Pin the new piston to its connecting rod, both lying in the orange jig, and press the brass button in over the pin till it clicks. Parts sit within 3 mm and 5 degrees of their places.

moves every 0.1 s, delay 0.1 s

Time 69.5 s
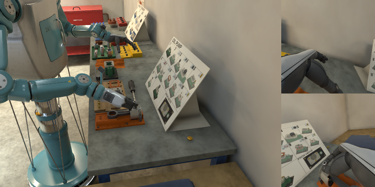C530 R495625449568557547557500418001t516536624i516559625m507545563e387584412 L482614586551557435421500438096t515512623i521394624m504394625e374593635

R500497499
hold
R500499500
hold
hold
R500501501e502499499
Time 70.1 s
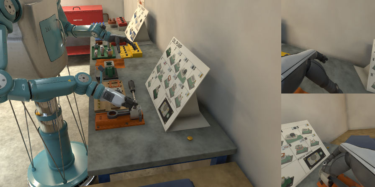C530 R495624449568557547557500418001t516536624i516559625m507545563e387584412 L482614586551557435421500438096t515512623i521394624m504394625e374593635

R500503502e502500500
R500505501
R500505501
Rt499509497
hold
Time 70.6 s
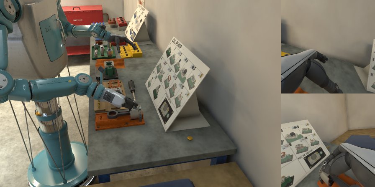C530 R495625449568556547557499418001t516536624i516559625m507545563e388584412 L482614586551557435421500438096t515512623i521394624m504394625e374593635

hold
R500502500
R500500500
R500498500
R500497500
R500497500
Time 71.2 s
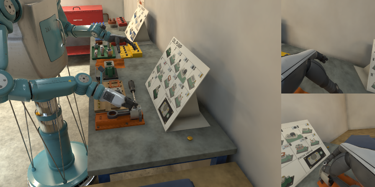C530 R495625449568557547557500418001t515536623i516559625m507545563e388584412 L482614586551557435421500438096t515512623i521394624m504394625e374593635

hold
hold
hold
R501502498
R501504497
R501506498
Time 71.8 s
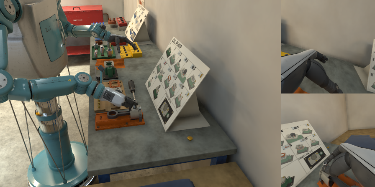C530 R495625449568557547557500418001t515536623i516559625m507545563e388584412 L482614586551557435421500438096t515512623i521394624m504394625e374593635

R500506500
hold
R500505500
hold
hold
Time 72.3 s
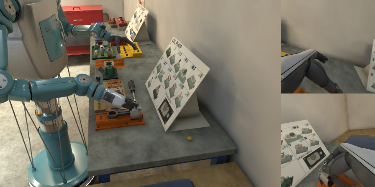C530 R496626449568556547557499418001t515536623i516559625m507545563e388584412 L482614586551557435421500438096t515512623i521394624m504394625e374593635

hold
R499500500
R499497500
R500497500
hold
hold
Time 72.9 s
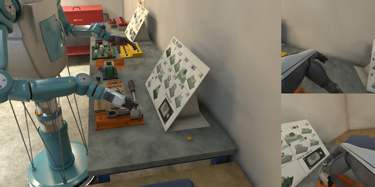C530 R496625449568557547557500418001t514536623i516559625m507545563e388584412 L482614586551557435421500438096t515512623i521394624m504394625e374593635

hold
R501502501
R502504502
R502505502
R500506500
R500506500
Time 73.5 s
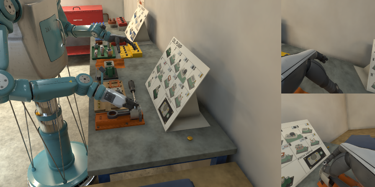C530 R496626449568557547557500418001t515536623i516559625m507545563e388585413 L482614586551557435421500438096t515512623i521394624m504394625e374593635

hold
hold
hold
R500499500
R500496500
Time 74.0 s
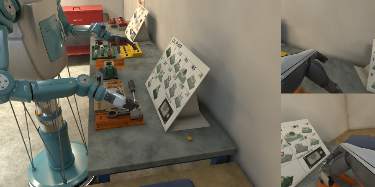C530 R496626449568557547557499418001t515536623i516559625m507545563e388585413 L482614586551557435421500438096t515512623i521394624m504394625e374593635

R500496500
hold
hold
hold
R500503499
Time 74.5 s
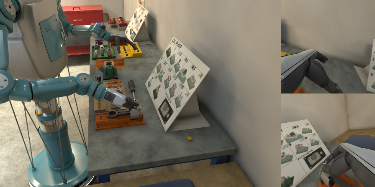C530 R496625449568557547557500418001t514536623i516559625m507545563e388585413 L482614586551557435421500438096t515512623i521394624m504394625e374593635

R499506499
R499507500
R500506500e501500501
R500506500e502500500
hold
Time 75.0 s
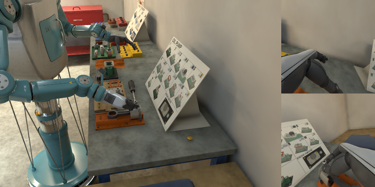C530 R496627449568556547557499418001t515536623i516559625m507545563e388585413 L482614586551557435421500438096t515512623i521394624m504394625e374593635

hold
hold
hold
R500499500
R500497500
R500497500
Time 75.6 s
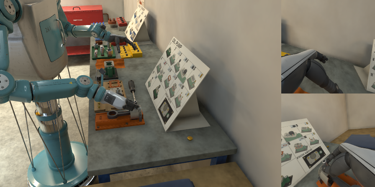C530 R496627449568557547557500418001t515536623i516559625m507545563e388585413 L482614586551557435421500438096t515512623i521394624m504394625e374593635

hold
hold
R500499500
hold
R499499501
R497499501
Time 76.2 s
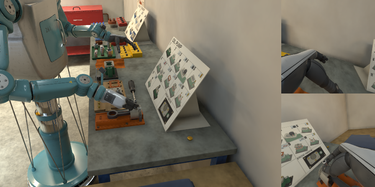C530 R496626449568557547557500418001t514536623i516559625m507545563e388585412 L482614586551557435421500438096t515512623i521394624m504394625e374593636

R497499501
R498499501
Rt502508498
R500500500
hold
